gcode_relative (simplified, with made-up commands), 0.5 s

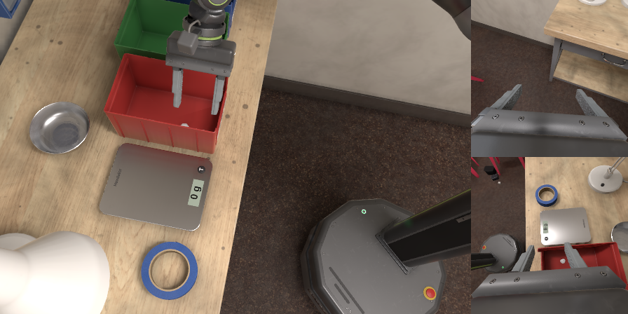R 459 -535 1108, 37 37 -85, 71 -71 0, 60. L 623 244 1017, 57 -31 -76, -49 -87 -1, 110. Camera 635 -218 1735, -26 -28 -92, -82 56 6

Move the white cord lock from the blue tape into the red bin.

T1 G91 G1 X0.5 Y1.2 Z1.2
T2 G91 G1 X0.3 Y-0.2 Z-0.1
